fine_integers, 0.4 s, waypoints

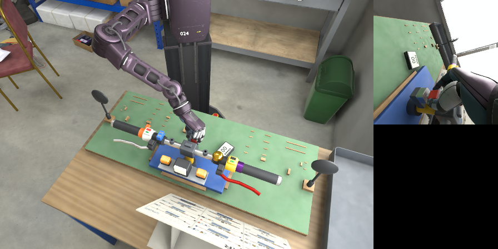R 589 -60 982, 39 -20 -90, 51 86 3, 9, tips 11 25 104, 12 55 105, 5 38 52, -9 35 47, -18 35 43. Base. Camera 1063 -110 1725, -59 4 -80, 12 99 -5
58895,-6023,98186,7180,25939,-1289,949,1134,2455,10409,1244,5540,10531,512,3787,5226,-882,3517,4739,-1833,3520,4303,0,0,0

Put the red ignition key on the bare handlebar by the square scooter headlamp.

58874,-6053,97320,7212,25942,-1301,0,1460,4169,9854,1545,3729,9931,512,3791,5221,-898,3531,4712,-1789,3477,4299,0,2,0
